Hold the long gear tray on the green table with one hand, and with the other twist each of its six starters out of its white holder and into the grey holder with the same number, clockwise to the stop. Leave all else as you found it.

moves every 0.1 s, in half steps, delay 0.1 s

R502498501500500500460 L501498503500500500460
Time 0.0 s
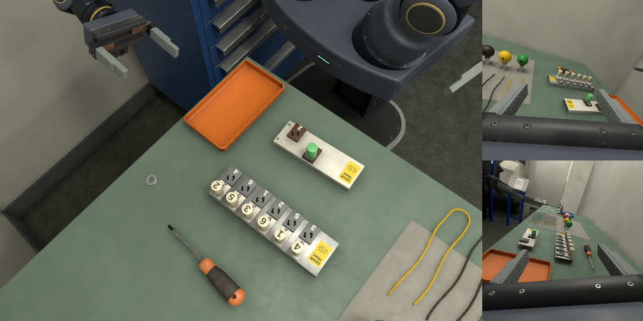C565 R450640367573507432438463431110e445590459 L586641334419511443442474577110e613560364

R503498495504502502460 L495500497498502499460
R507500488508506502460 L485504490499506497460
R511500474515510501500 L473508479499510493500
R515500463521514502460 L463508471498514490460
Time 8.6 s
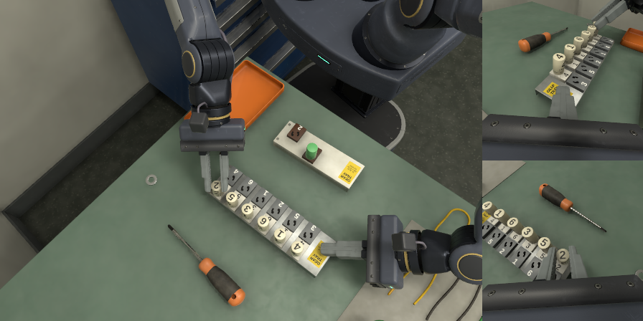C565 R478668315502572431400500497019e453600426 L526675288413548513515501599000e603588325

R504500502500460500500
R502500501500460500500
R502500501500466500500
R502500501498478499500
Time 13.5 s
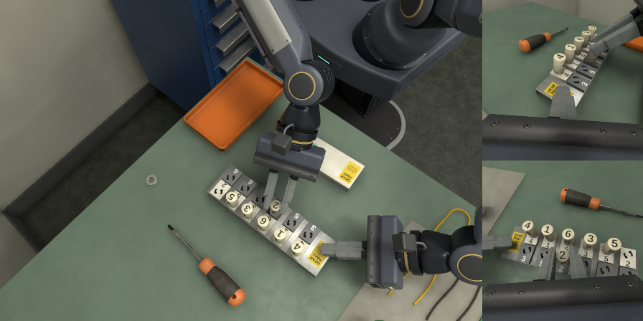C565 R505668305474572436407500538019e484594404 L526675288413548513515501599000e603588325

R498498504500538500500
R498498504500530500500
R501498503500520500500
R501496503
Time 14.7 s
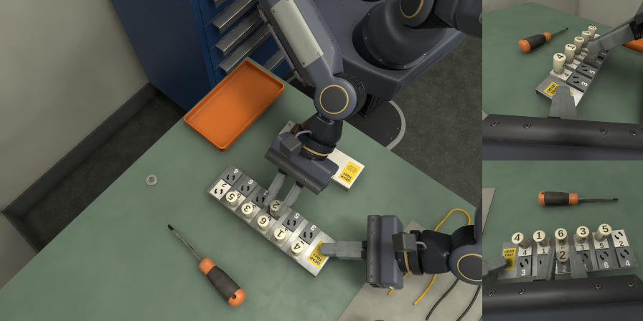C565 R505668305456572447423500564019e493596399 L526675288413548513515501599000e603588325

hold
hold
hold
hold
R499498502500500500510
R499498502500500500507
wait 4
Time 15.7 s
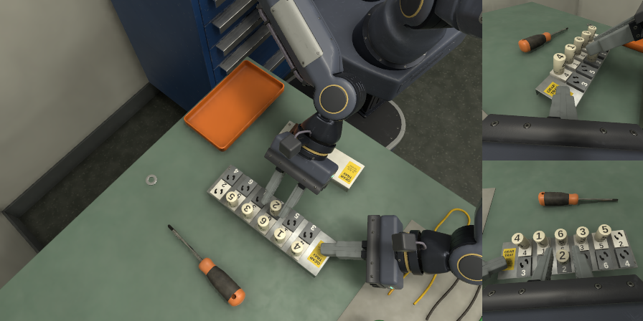C565 R505668305456572447423500564026e493596399 L526675288413548513515501599000e603588325

R501498503
R502488501
R497476496
R487474486500496500500
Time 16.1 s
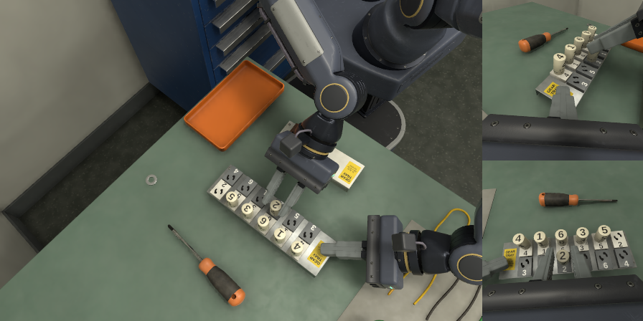C565 R505667305456572447423500564026e493595399 L526675288413548513515501599000e603588325

R477478474500492500500
R475488471
R479496475
R486500484
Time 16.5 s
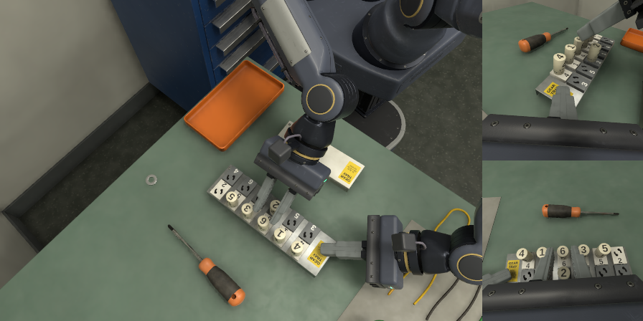C565 R500663300458572445421500561026e492596399 L526675288413548513515501599000e603588325

R493500492
hold
hold
R499502502
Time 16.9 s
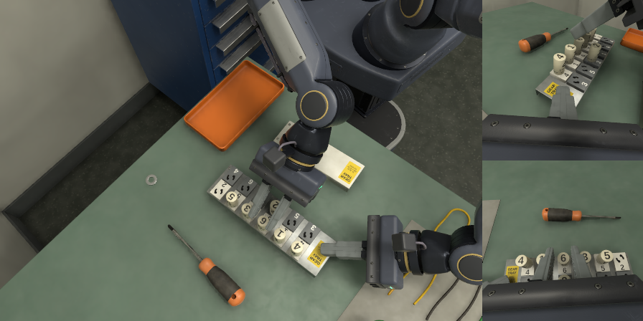C565 R499663298458572445421500561026e492598398 L526675288413548513515501599000e603588325

R499512502
R499524502
R499524502
R499518502
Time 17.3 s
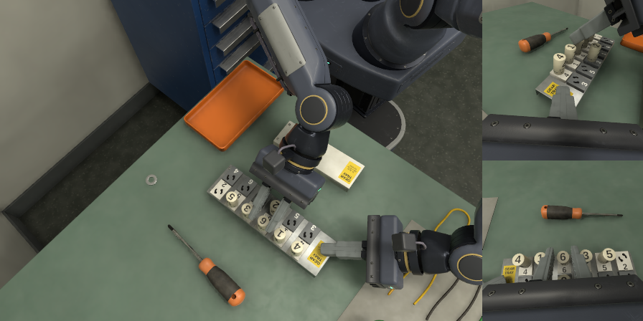C565 R499667298458572445421500561026e492599398 L526675288413548513515501599000e603588325

R501510503
hold
hold
R500498500500500500473
hold
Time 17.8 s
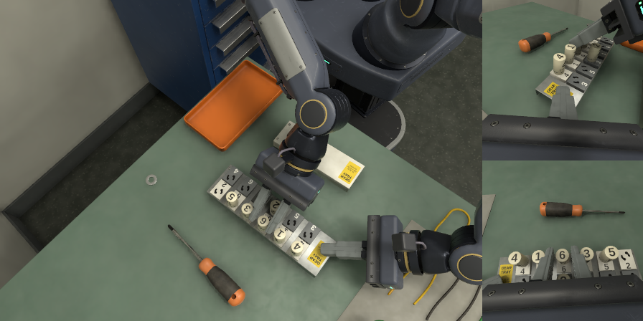C565 R499669298458572445421500561026e492600397 L526675288413548513515501599000e603588325

hold
hold
R501498503500498500500
R502498501500484500500
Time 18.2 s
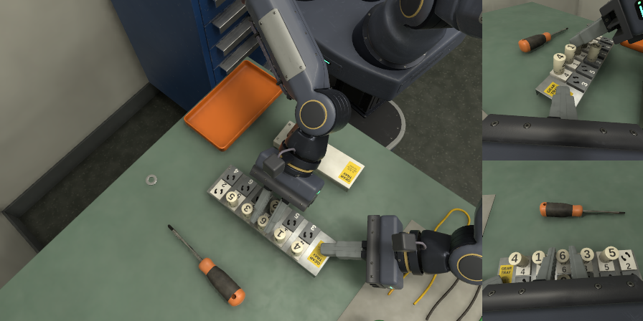C565 R499669298458572445421500561020e492600397 L526675288413548513515501599000e603588325

R502498501500468500500
R502498501500460500500
R502498501500458500500
R502498501500460500500
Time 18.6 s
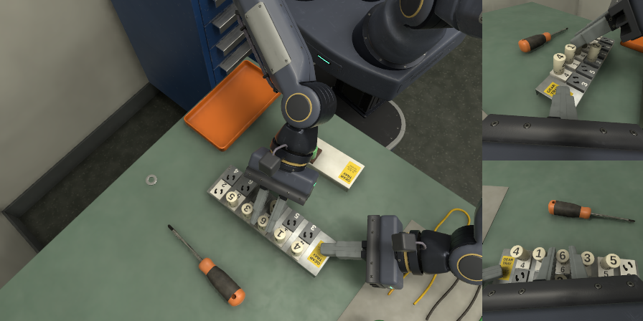C565 R499669298469572438411500545019e485599400 L526675288413548513515501599000e603588325

R504498502499460502500
R504498502499460502500
R503498504500460500500
R503498504500460500500
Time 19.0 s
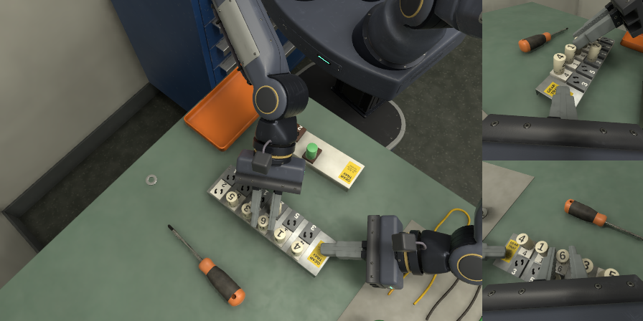C565 R500669298489572431401500516019e476600405 L526675288413548513515501599000e603588325

R501498503500458500500
R501498503500460500500
R501500503500460500500
R501500503500460500500
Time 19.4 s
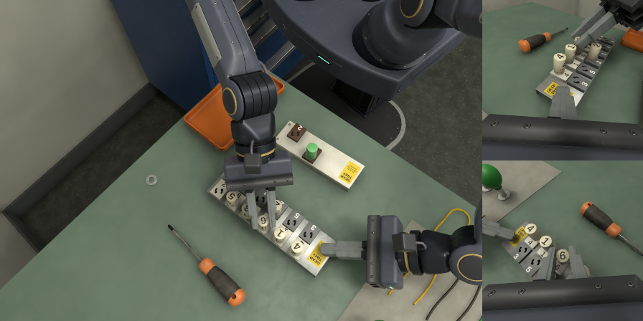C565 R500669298510572431401500486019e466607408 L526675288413548513515501599000e603588325

R501498503500462500500
R501498503500474500500
R499496502500488500500
R499492502
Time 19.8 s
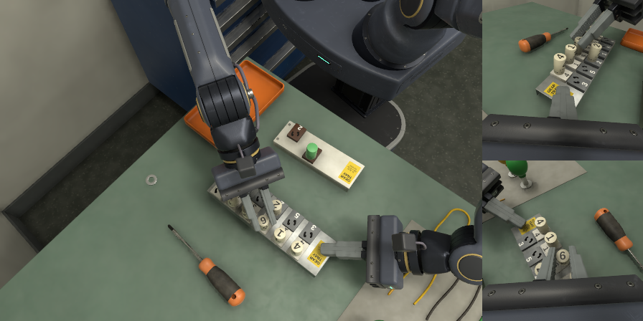C565 R501668298527572436408500461019e461618409 L526675288413548513515501599000e603588325

R499488502499502502500
hold
hold
hold
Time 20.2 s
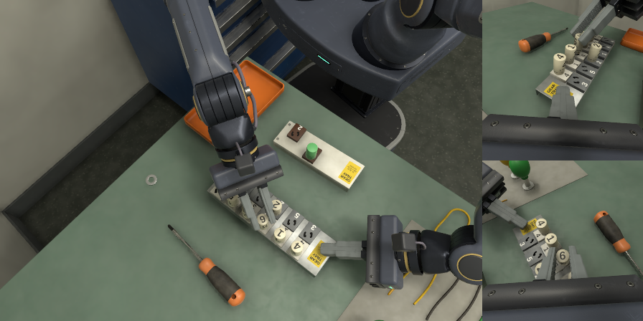C565 R501667298527572436408500461019e461617410 L526675288413548513515501599000e603588325

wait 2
R502498501
hold
R500500500
hold
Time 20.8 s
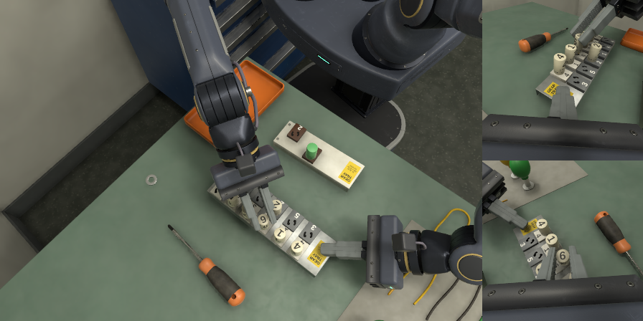C565 R501667298527572436408500461019e461617410 L526675288413548513515501599000e603588325

hold
R501486503
R500470504
R496454512
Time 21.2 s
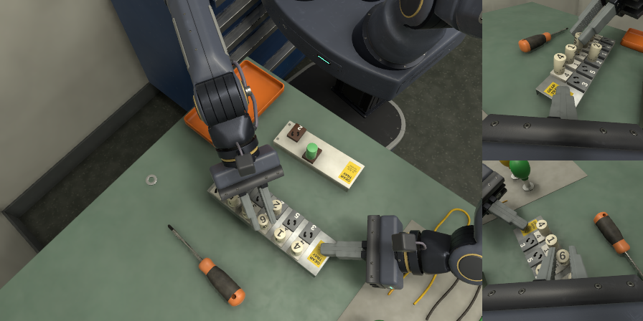C565 R501665298527572436408500461019e461617409 L526675288413548513515501599000e603588325

R490448524
R477464547500502500500
R470488570
R467514575
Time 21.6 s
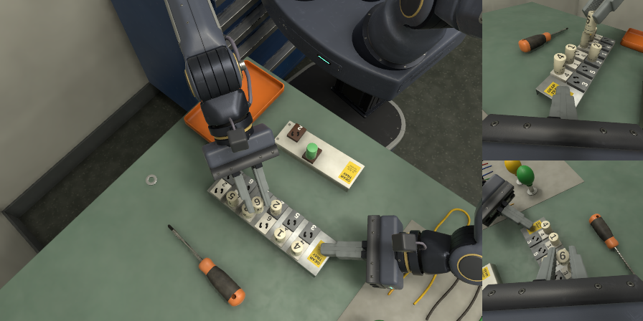C565 R498657304526572436408499462019e458611415 L526675288413548513515501599000e603588325

R470530566
R482538543
R491540522
R498532508
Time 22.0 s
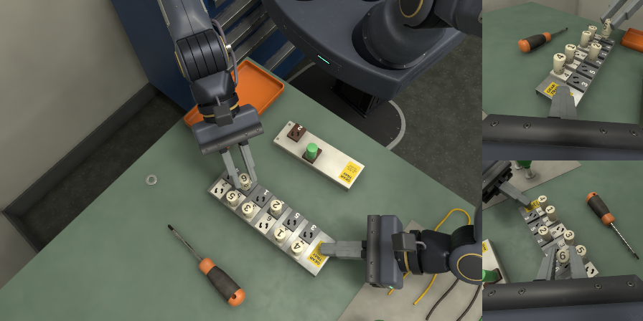C565 R492663316526572436408500462019e449609426 L526675288413548513515501599000e603588325

R499520502
R501508503500502500500
hold
hold
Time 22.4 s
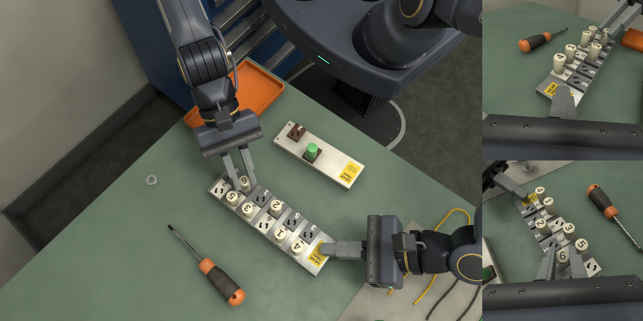C565 R492667317526572436407500462019e449611426 L526675288413548513515501599000e603588325

R500498500
hold
R502500501
R501504503
R501508503
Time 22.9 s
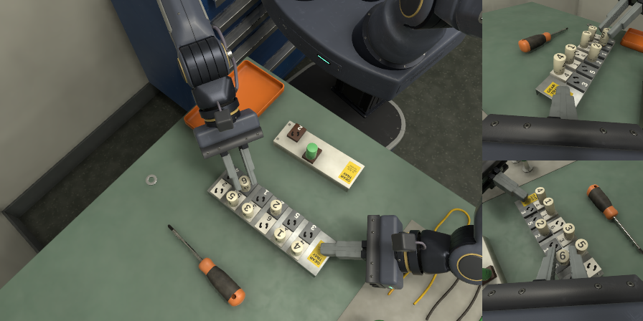C565 R492667316526572436407500462019e449611426 L526675288413548513515501599000e603588325

R499508502
R500508500
hold
hold
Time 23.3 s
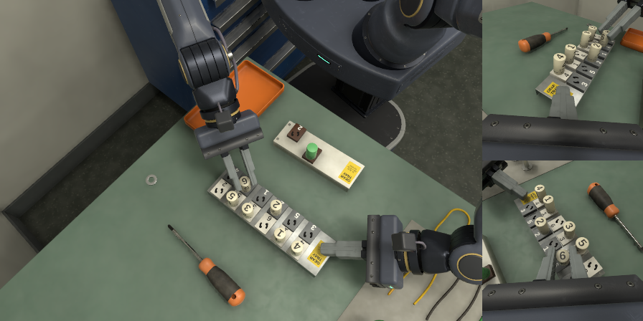C565 R492668317526572436407500462019e449611426 L526675288413548513515501599000e603588325

R500500500500516500500
R498500499500534500500
R497500501500540500500
R499500502500540500500
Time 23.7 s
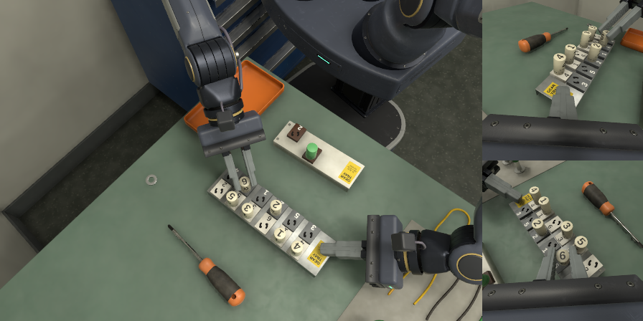C565 R492668316519572433404500473019e452605425 L526675288413548513515501599000e603588325

R499500502502540501500e543454480
R499500502502540501500
R499500502500540500500
R499500502500540500500
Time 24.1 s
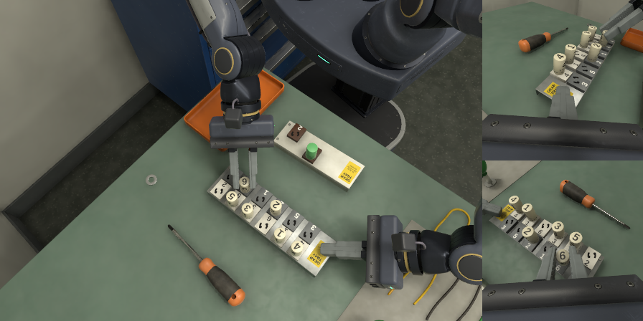C565 R491669316498572430400500503019e461594421 L526675288413548513515501599000e603588325

R499500502500540500500
R499500502500540500500
R499500502501540498500
R499500502500540500500
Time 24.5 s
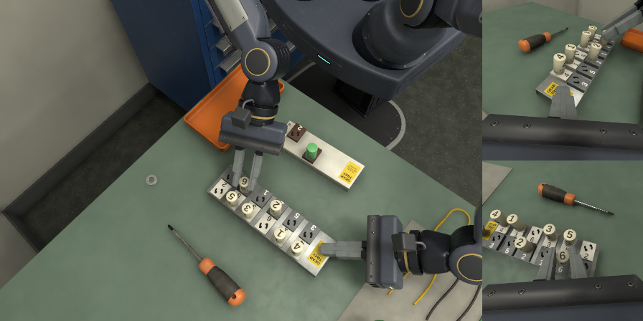C565 R491669316478572434405500532019e468592415 L526675288413548513515501599000e603588325

R499500502500540500500
R501500503500538500500
R501498503500530500500
R501498503500520500500
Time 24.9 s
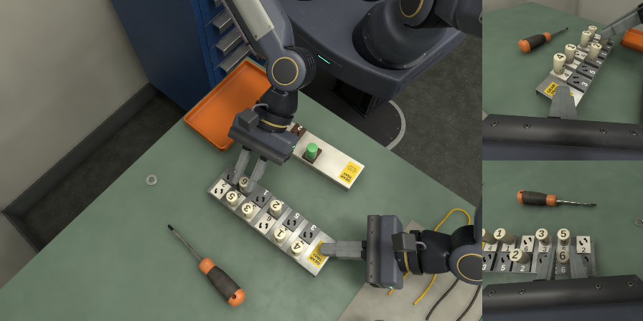C565 R490669317460572443418500557019e476592409 L526675288413548513515501599000e603588325

R501496503500510500500
hold
R502494501500502500500
hold
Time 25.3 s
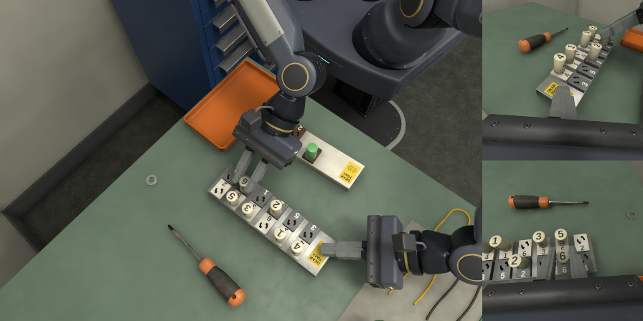C565 R490668317455572447424500564019e478593407 L526675288413548513515501599000e603588325

hold
hold
R501498503498500499510
R501498503498500499507
hold
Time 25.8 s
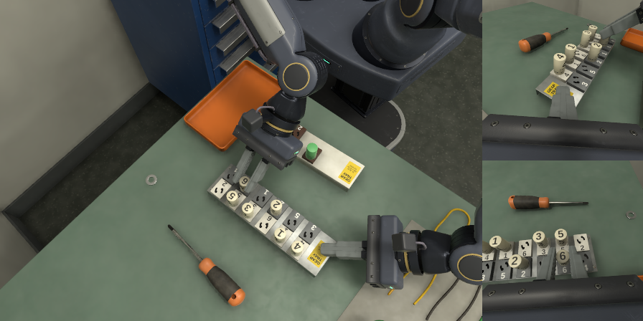C565 R490668317455572447424499565019e478592407 L526675288413548513515501599000e603588325

hold
hold
R499500502
hold
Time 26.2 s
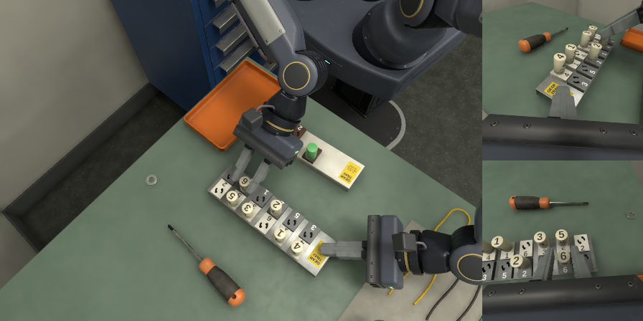C565 R491668317455572447424500565026e478592407 L526675288413548513515501599000e603588325

R499492502
R498482499
R489474487500496500500
R481476476500492500500
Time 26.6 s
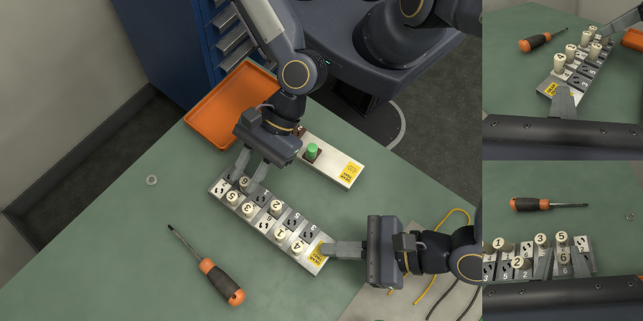C565 R490666316455572447424500565026e478592408 L526675288413548513515501599000e603588325

R475484471500494500500
R479494475
R486500484
R492502494
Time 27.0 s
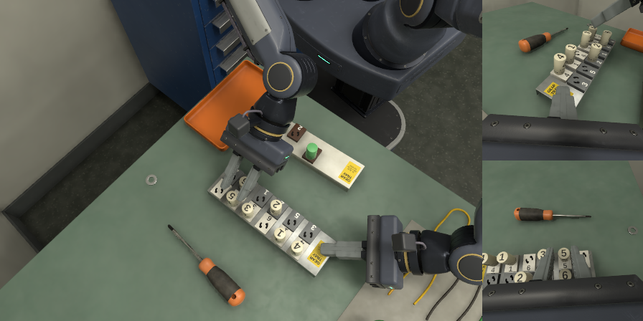C565 R486663311457572446421500562026e477593408 L526675288413548513515501599000e603588325

R496500498
hold
hold
hold
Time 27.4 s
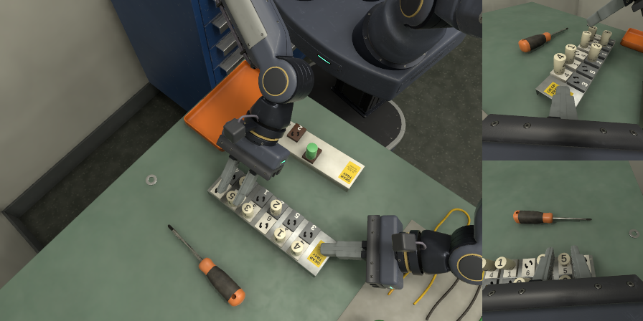C565 R485663310457572446421500562026e477594407 L526675288413548513515501599000e603588325

R499512502
R499524502
R501526503
R501518503
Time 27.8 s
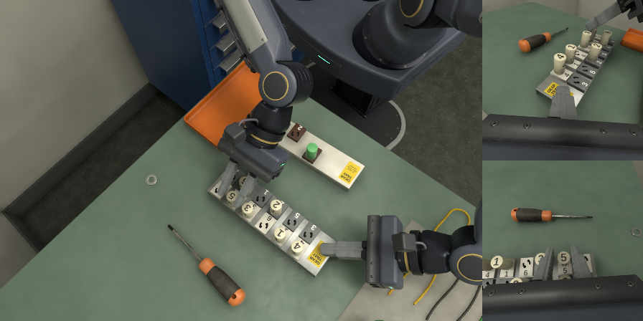C565 R485667310457572446421500562026e477595407 L526675288413548513515501599000e603588325

R501508503
hold
hold
R499498502500498500473
hold
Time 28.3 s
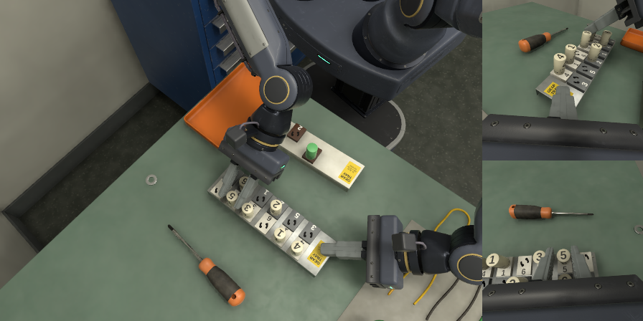C565 R485669310457572445421500562026e477596406 L526675288413548513515501599000e603588325

R499500502500500500500
hold
R502498501500498500500
R502498501500484500500
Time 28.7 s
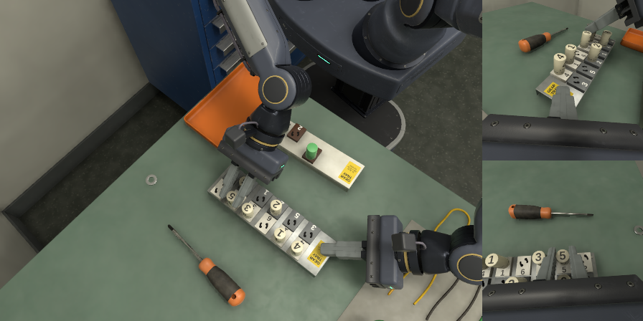C565 R485669310457572445421500561019e477596406 L526675288413548513515501599000e603588325

R503498499500468500500
R504498500500460500500
R504500502500460500500
R504500502500458500500
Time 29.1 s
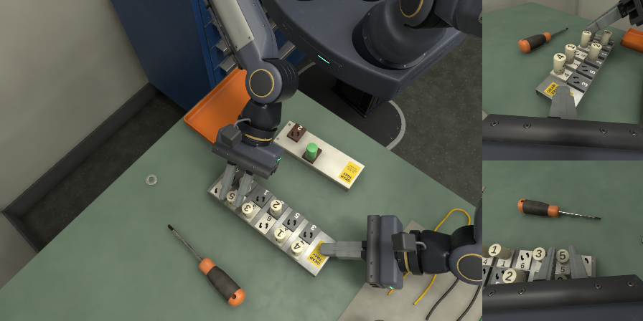C565 R485669309468572438411500546019e472595410 L526675288413548513515501599000e603588325

R504500502500458500500
R504500502500458500500
R504500502500460500500
R504500502500460500500
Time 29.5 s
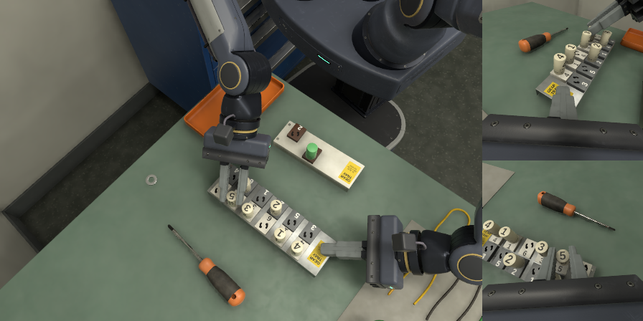C565 R485669309489572431401500517019e463597416 L526675288413548513515501599000e603588325

R504500502500460500500
R504500502500460500500
R502500501500460500500
R502500501500458500500
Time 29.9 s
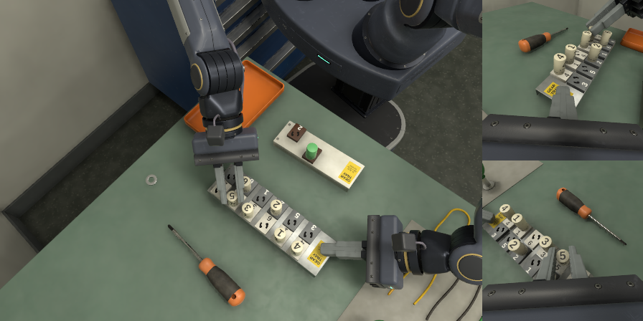C565 R486669309509572431401500488019e455604420 L526675288413548513515501599000e603588325

R502500501500460500500
R502498501500472500500
R500498500499488502500
R499492502
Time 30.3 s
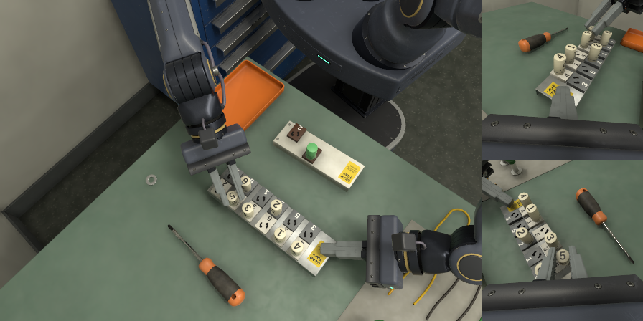C565 R487668310527572436408500462019e450616422 L526675288413548513515501599000e603588325

R499488502500502500500
R499490502
hold
hold
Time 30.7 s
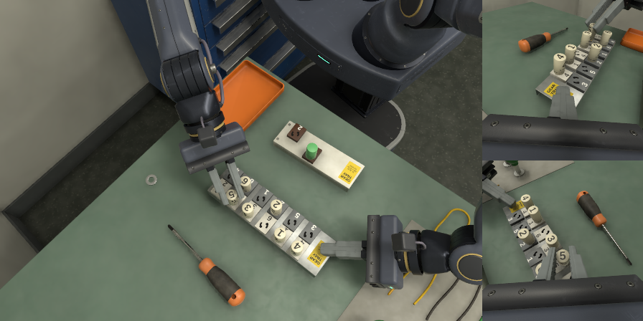C565 R487667310527572436408500462019e450616422 L526675288413548513515501599000e603588325

R500486500
R503470499
R513450498
R524442493
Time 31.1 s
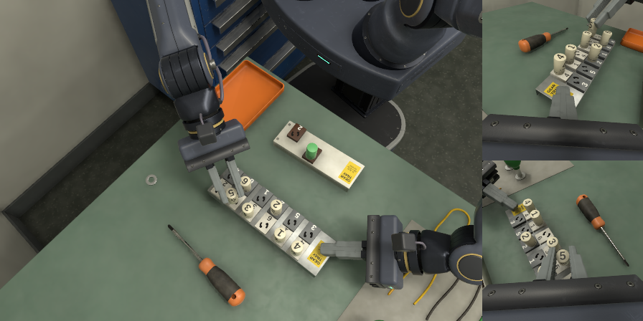C565 R487663309527572436408500462019e450615422 L526675288413548513515501599000e603588325

R550450483
R573468473500502500500
R587488469
R586504471
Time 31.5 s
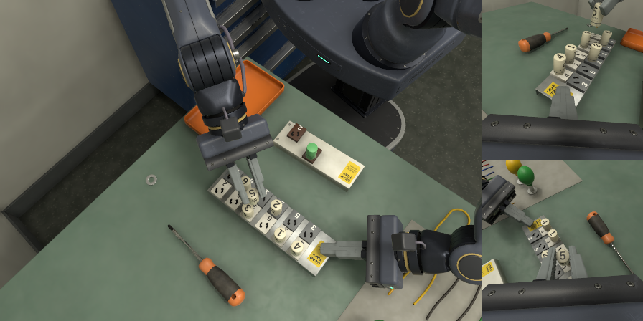C565 R499654305526572436407500462019e456608417 L526675288413548513515501599000e603588325

R575526474
R559542479497502501500
R533550488
R514546499
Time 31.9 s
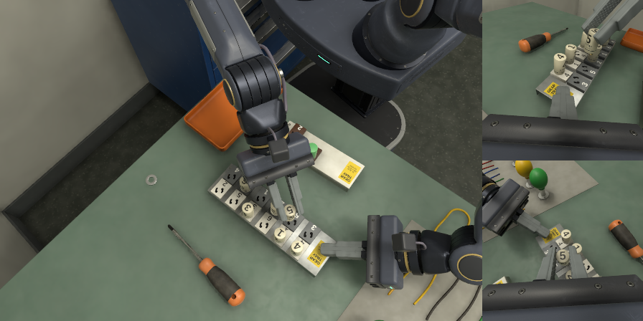C565 R513661299525572435407500463019e465608408 L526675288413548513515501599000e603588325

R504532502
R499518502
R499508502
hold
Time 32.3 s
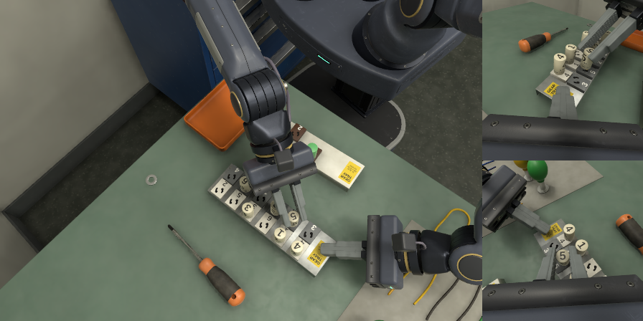C565 R514667299525572435407499463019e466611407 L526675288413548513515501599000e603588325

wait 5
R499498502
hold
hold
R501500503
R501502503
R499506502
R499510502
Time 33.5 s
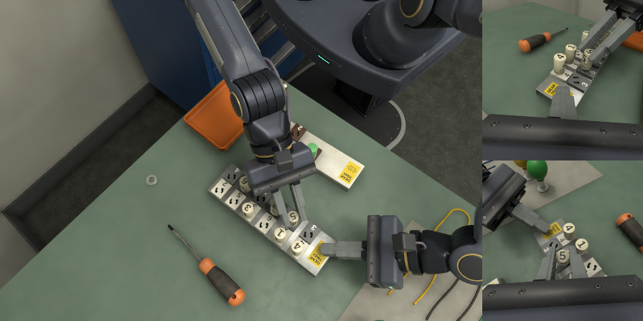C565 R514667299525572435407499463019e466611407 L526675288413548513515501599000e603588325

hold
hold
hold
R497500501500516500500
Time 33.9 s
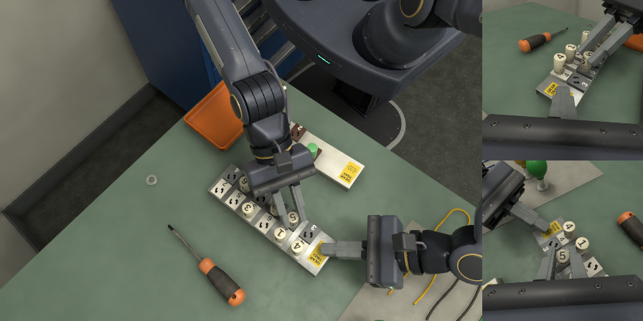C565 R514669299526572435407500463019e466612407 L526675288413548513515501599000e603588325

R497498501500532500500
R497498501500540500500e540446492
R497498501500540500500
R497498501502540501500
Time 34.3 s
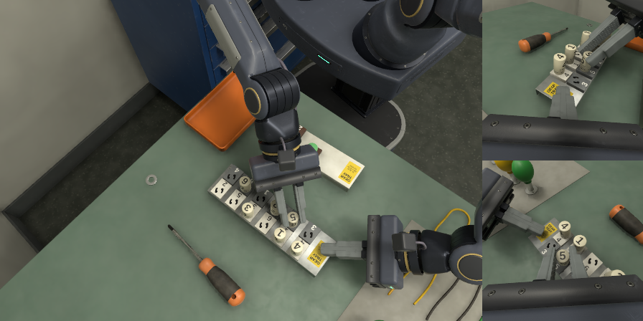C565 R514669299513572432402500481019e471604406 L526675288413548513515501599000e603588325

R497498501502540501500
R496498503500540500500
R496498503500540500500
R496498503500542500500
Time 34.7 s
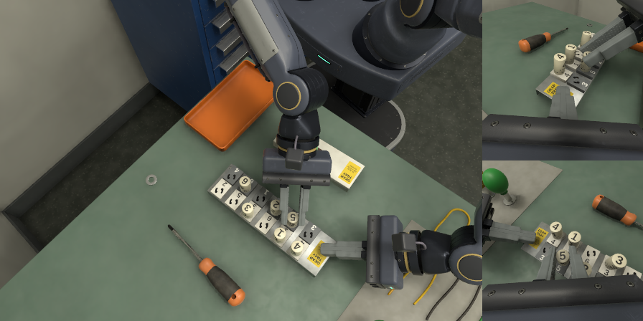C565 R513669299493572431400500510019e481597403 L526675288413548513515501599000e603588325

R496498503500540500500
R496498503500540500500
R496498503500540500500
R498498504499540502500
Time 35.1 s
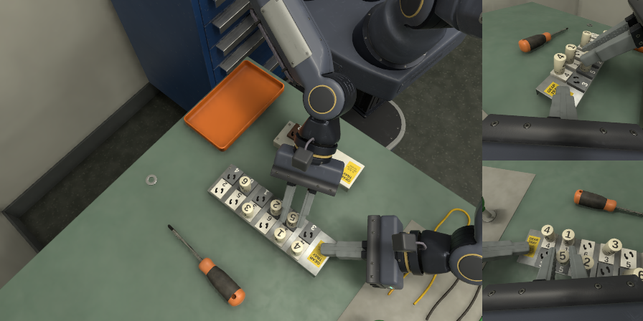C565 R512669299473572436408500539019e491596399 L526675288413548513515501599000e603588325

R498498504499538502500
R498498504500530500500
R499498502500520500500
R499496502499510502500
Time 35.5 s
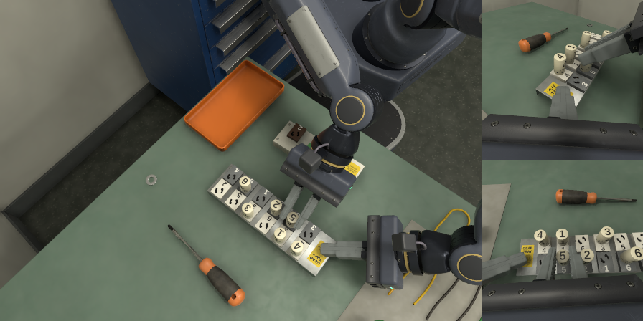C565 R512669299457572446421500562019e500599395 L526675288413548513515501599000e603588325

R499494502499504502500
hold
hold
R501498503500500500500
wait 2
